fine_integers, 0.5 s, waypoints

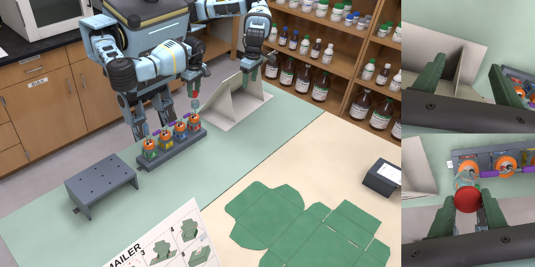R 378 -59 244, 0 0 -100, 12 -99 0, 36. L 503 160 261, 0 0 -100, 12 -99 0, 62. Base. Camera 1244 -887 1044, -53 54 -65, 70 71 2
37787,-5886,24424,31361,1829,-35,3634,50268,15997,26116,31336,1909,51,6238,0,0,0

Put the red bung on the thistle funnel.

37851,-5557,23806,31378,1847,-35,27,50258,15949,26156,31335,1908,63,6238,19,11,-1
